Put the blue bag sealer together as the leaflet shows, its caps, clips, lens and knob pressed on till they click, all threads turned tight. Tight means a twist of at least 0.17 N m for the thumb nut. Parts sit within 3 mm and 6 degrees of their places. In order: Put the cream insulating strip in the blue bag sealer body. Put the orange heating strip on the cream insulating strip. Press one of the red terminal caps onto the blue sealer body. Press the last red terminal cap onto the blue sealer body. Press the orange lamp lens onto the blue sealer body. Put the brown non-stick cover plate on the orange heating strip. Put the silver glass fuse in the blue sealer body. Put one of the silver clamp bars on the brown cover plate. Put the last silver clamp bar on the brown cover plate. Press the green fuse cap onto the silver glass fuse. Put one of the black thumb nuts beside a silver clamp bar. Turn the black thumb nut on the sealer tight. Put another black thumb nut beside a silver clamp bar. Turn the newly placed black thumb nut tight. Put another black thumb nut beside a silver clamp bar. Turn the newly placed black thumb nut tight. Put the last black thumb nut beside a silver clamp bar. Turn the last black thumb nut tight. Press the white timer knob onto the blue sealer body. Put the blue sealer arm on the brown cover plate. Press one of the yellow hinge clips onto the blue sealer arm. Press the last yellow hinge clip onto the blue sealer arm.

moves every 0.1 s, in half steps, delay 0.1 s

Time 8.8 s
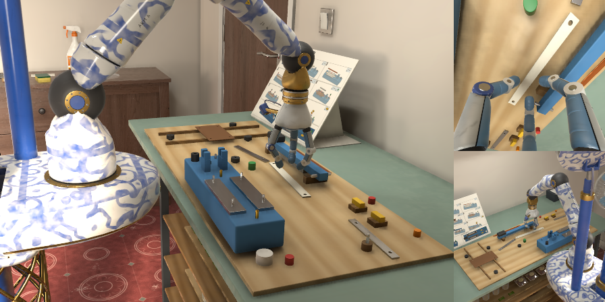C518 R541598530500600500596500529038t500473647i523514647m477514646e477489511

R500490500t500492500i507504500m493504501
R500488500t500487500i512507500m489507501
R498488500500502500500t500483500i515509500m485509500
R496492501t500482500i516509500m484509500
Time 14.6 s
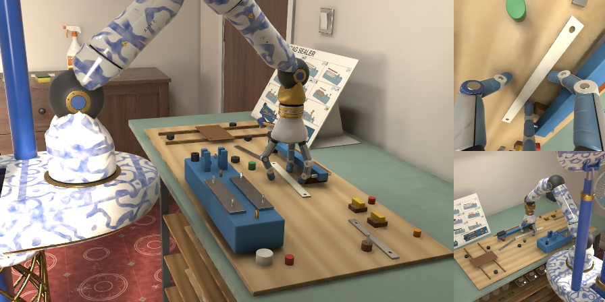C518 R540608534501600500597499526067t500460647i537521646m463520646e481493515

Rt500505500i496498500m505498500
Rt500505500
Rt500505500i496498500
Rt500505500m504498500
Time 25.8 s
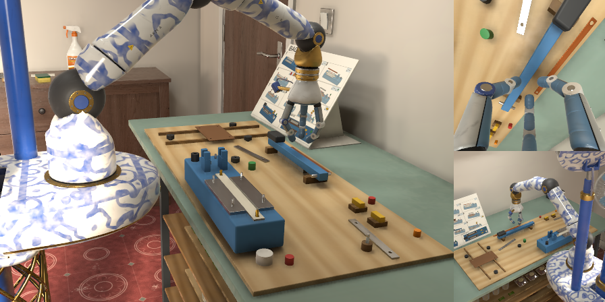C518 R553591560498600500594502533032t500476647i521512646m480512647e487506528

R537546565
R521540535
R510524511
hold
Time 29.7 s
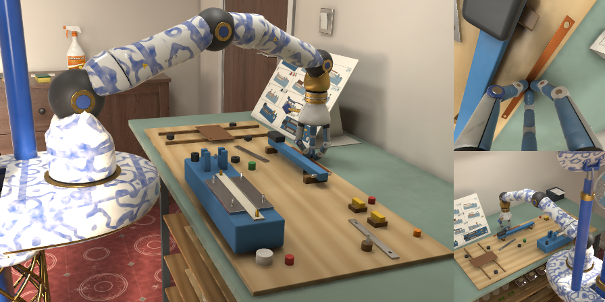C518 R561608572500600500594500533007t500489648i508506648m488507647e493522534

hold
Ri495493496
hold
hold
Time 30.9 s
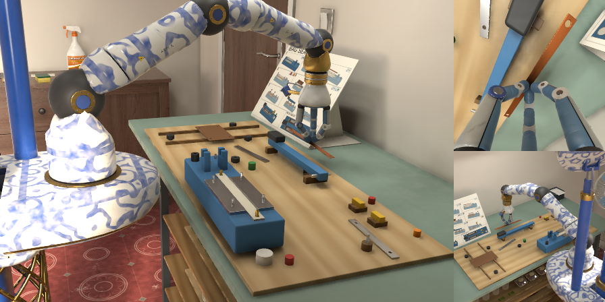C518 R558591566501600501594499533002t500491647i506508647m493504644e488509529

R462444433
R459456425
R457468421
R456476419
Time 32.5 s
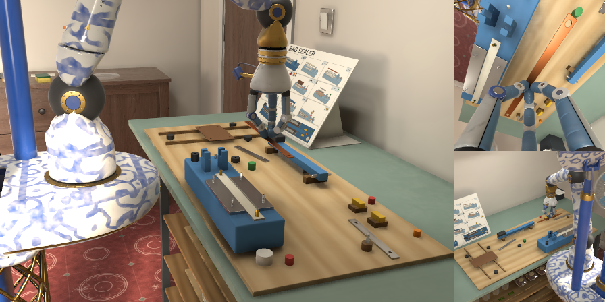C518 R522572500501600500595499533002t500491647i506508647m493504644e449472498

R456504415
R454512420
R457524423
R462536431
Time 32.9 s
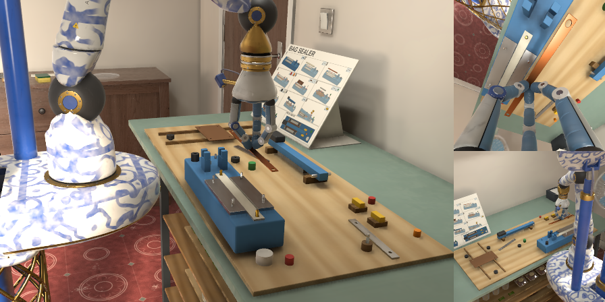C518 R513574483501600500595499533002t500491647i506508647m493504644e443471495

R472546447
R481550464
R490544483
R495532493
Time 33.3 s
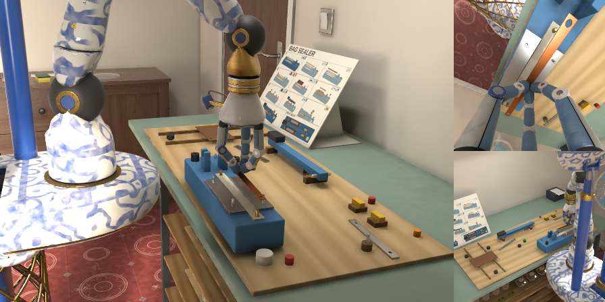C518 R508584475500600500595500533002t500491647i506508647m493504644e446472493

R500516498500500500500
hold
hold
hold
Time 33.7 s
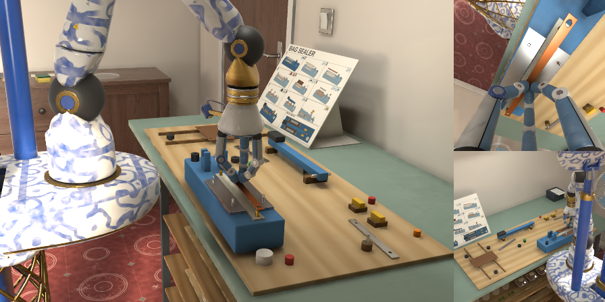C518 R508586475500600500595500533002t500491647i506508647m493504644e448472493

hold
R498506502494504497500
R498514502487506496500
R498516502490506497500
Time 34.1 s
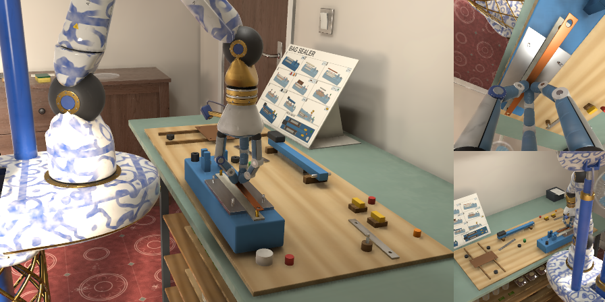C518 R508588475502600496595500531002t500491647i506508647m493504644e448472493

R500514500
R500516500
R498516500
R500510500
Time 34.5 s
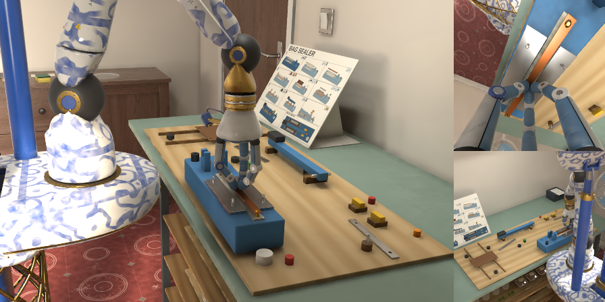C518 R508591475502600494596500529002t500491647i505508646m493504644e450473494

hold
R500500500
hold
hold
Rt500505497i497494496m501500499
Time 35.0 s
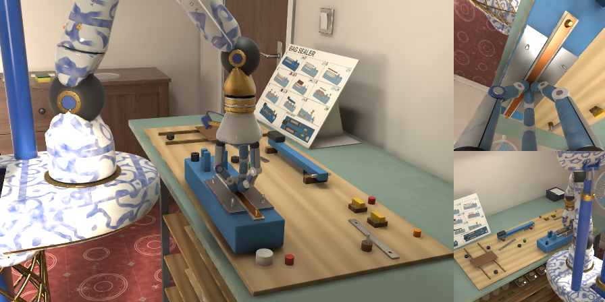C518 R508591475502600494596500529002t500491647i505508646m493504644e450473494

Rt500497499i504499499m495503501
Rt500488500i512503500m489507502
Rt500486500i515505501m487508503
Rt500488500i514505501m490506502
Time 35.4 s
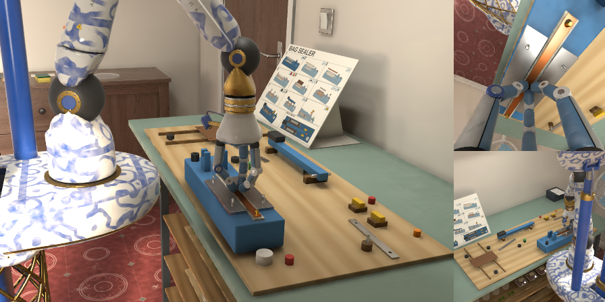C518 R508591475502600494596500529013t500484646i511508646m487507645e450473494

Ri508503501
Rt500498500
Ri503501501
Ri503501501
hold
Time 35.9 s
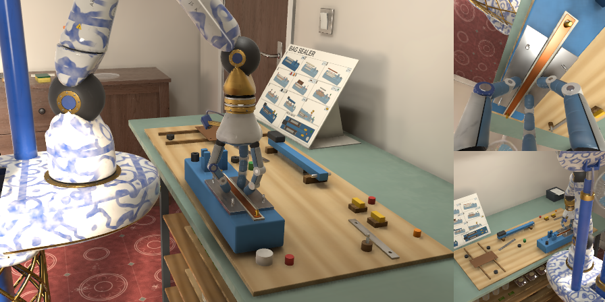C518 R508591475502600494596500529032t500476646i521512646m479512647e450473494

Ri503501501
Ri503501501
hold
Ri503501501
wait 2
R500488500
R500474500
R500460500i500501500
R500450500502500500500i499500500
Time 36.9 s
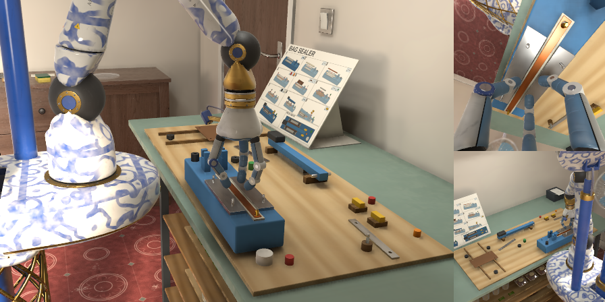C518 R508587475502600494596500529033t500476646i523513647m479512647e446472494

R500444500504500501500i498499500
R500446500508500503500
R502466500508500503500
R502486498506500503500
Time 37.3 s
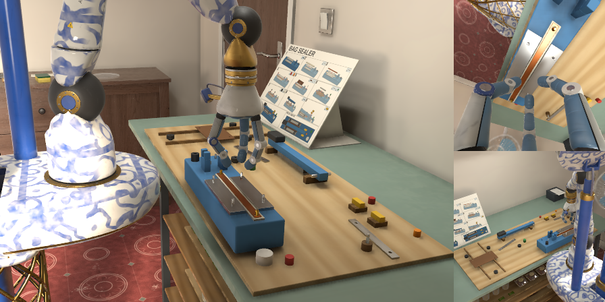C518 R508577475501600498596499529032t500476646i521512647m479512647e441470494

hold
hold
hold
B500497500
B500489500
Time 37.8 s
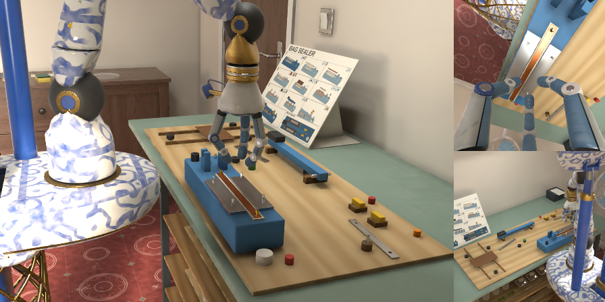C518 R508576475500600500596500529032t500476646i521512647m479512647e442470493

B501477500
B501466500
B501457500
B501452501
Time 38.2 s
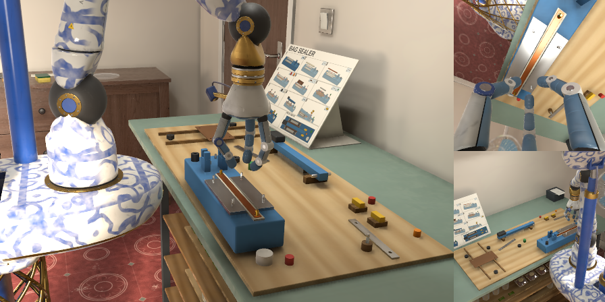C518 R512576465500600500596500529032t500476646i521512647m479512647e446470481

B501449501
B501451500
R500500500 B501456500
B501464500
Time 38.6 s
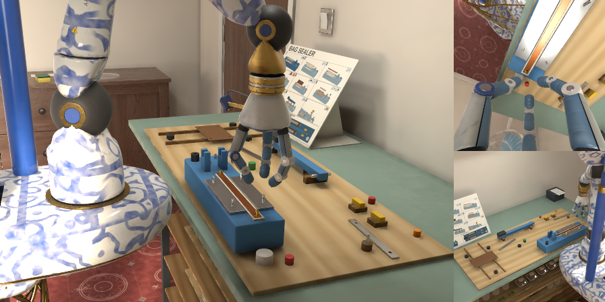C518 R519576446500600500596500529032t500476646i521512647m479512647e453470463

B500474501
B500486500
hold
hold
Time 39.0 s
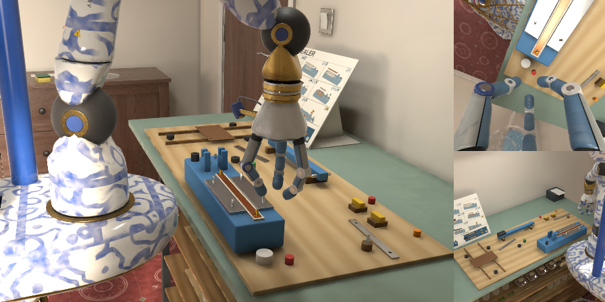C518 R522576437500600500596500529032t500476646i521512647m479512647e456470456

hold
hold
hold
R503486504t500501500i498499500m501499500
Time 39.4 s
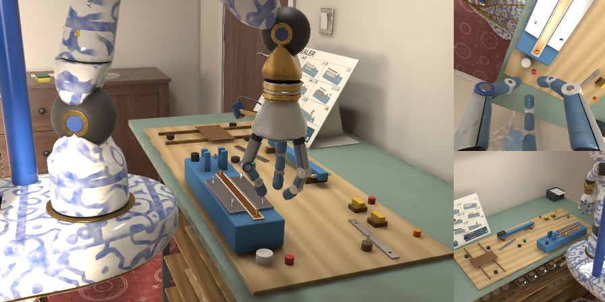C518 R522576438500600500596500529032t500476646i521512647m479512647e456470456

R510476511i497498499m503499499
R533484534500502500500t500505498i492496497m507496497
R556504557500504500500t500501500i498499499m501500500
R575522576500504500500t500504499i495497498m505497498
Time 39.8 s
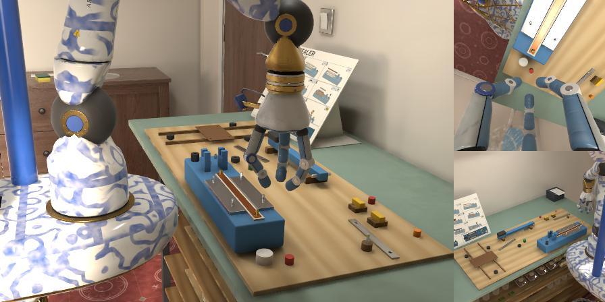C518 R527573442500600500596500528024t500479646i516509646m483510645e459471457

R581530586500506500500t500499501i503502501m498501501
R583532589t500501500i498499500m502499500
R585534589502506498500t500499501i503502502m498501502
R585536587502506498500i502501501
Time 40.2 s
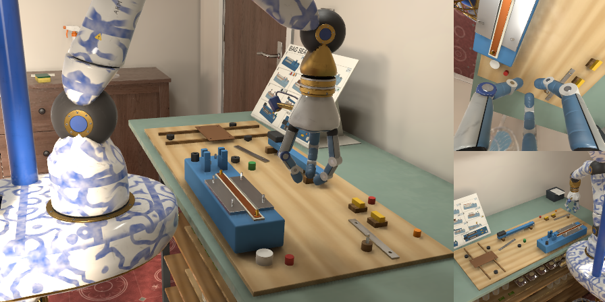C518 R543579460499600499597501525023t500479646i516509646m484509646e476477462

R585536587502506498500m498501501
R585536587500504498500
R585538589500504498500
R585540589502506498500
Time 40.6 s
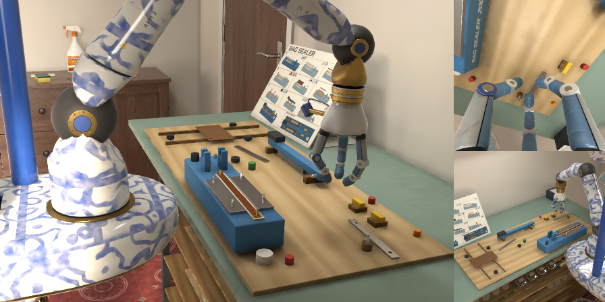C518 R561587478499600499598501521026t500479647i518510647m482510647e492489471

R583540587502506498500
R576540578501504496500
R568538569501504496500
R551532549
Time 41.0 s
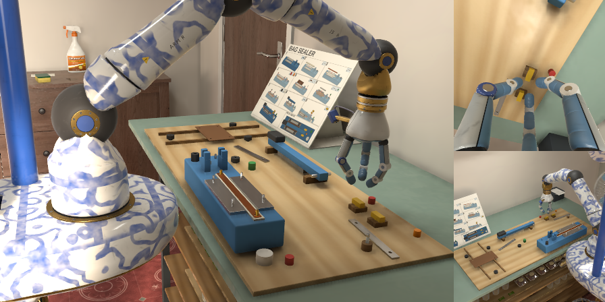C518 R577595495499600500598501518026t500479647i518510647m482510647e505505479

R533526532500502498500
R514514514
R505506503
hold
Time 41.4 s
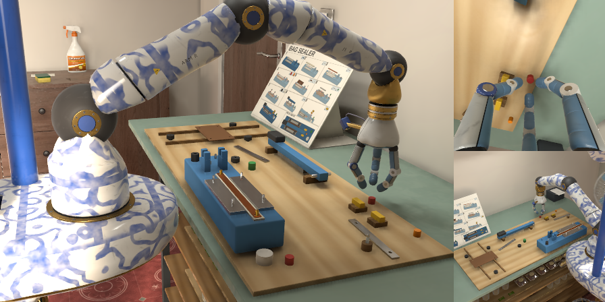C518 R583599501499600499599501517026t500479647i518510647m482510647e509512482

hold
hold
R500498500
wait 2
R502498500
hold
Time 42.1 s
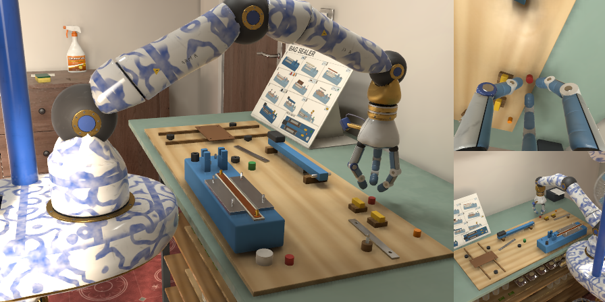C518 R583599501500600500599500517026t500479647i518510647m482510647e509512482

hold
hold
R500510498
R502522498
R502530498
